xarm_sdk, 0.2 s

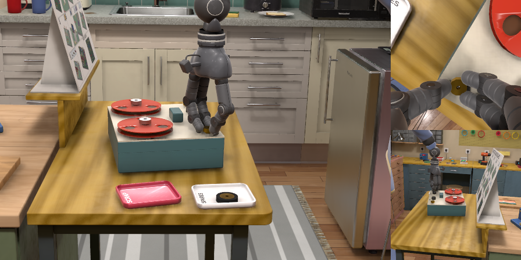R 581 60 103, 0 0 -100, 77 -64 0, 11, tips 0 -17 177, 15 16 178, -15 16 178. Base. Camera 355 1443 512, 18 -94 -29, -98 -19 2
arm.set_servo_cartesian([581.3, 59.9, 102.9, -179.9, 0.2, 50.1])
arm.set_gripper_position(63)
arm.move_thumb(0.0, -17.5, 176.7)
arm.move_index(15.2, 16.4, 177.7)
arm.move_middle(-15.2, 16.2, 177.6)
base.move(0.0, 0.0, 0.0)

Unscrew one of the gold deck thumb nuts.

arm.set_servo_cartesian([580.2, 58.1, 102.9, -179.8, 0.2, 76.1])
arm.set_gripper_position(0)
arm.move_thumb(0.0, -7.4, 172.3)
arm.move_index(15.2, 9.8, 175.4)
arm.move_middle(-15.2, 11.4, 175.3)
base.move(0.0, 0.1, 0.0)
